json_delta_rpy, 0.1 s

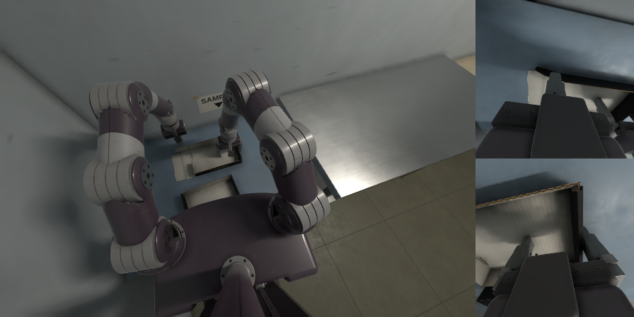R 433 -74 13, 0 2 -100, 9 -100 -2, 94. L 510 150 69, -1 0 -100, 8 -100 0, 0. Base. Camera 2 -15 771, 45 -11 -89, -23 -97 0

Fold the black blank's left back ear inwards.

{"right": {"position": {"x": 0.4, "y": 0.1, "z": -0.2}}, "left": {"position": {"x": 2.4, "y": 1.6, "z": -12.0}}}
